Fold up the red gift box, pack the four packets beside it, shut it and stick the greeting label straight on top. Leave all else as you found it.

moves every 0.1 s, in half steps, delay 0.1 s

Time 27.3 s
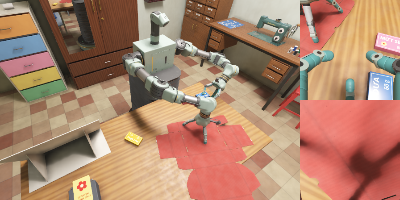C546 R584718397500600500424500436142t500401637i587550637m414550637e517647414 L609699452438564455423462551066t500541646i536479646m464480646e648679546

R448504543500478500500i495497504m504498503
R446504543500478500500i494496505m505497504
R446506543500478498500
R446506543501478498500i499501500m499500498
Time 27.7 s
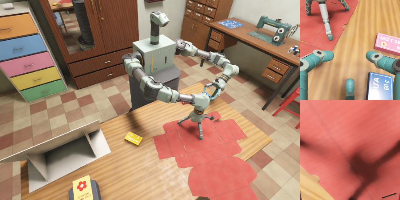C546 R576718403499600499432499427142t500401637i585548639m415549639e508644410 L609698452438564455423462551066t500541646i536479646m464480646e648679546

R446508543502478500500m494503495
R448508543502478500500i502503496m494502494
R450506540502480500500i502502497
R453504538500482500500i500500499
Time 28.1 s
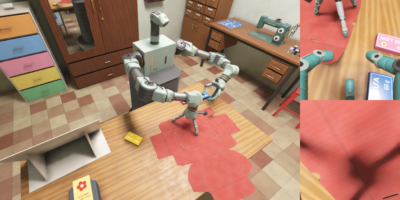C546 R568719410500600500441500419142t500401636i587551636m411551635e500642407 L609698452438564455423462551066t500541646i536479646m464480646e648679546

R467502526i497497502m504497503
hold
R491502504500496502500i495496506m506498506
Ri495496506
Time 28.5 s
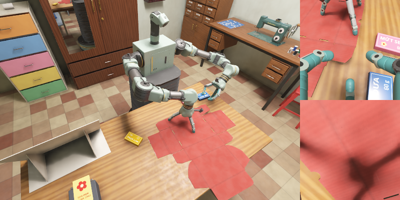C546 R563719413501600500446500416142t500400636i586550636m411550635e495642405 L609698452438564455423462551066t500541646i536479646m464480646e648679546

Rm505499504
Ri493494506m504499503
R496494501i492493506m503500502 L497506488500502500500
R496474501i494494504m502500501 L498520472500506500500
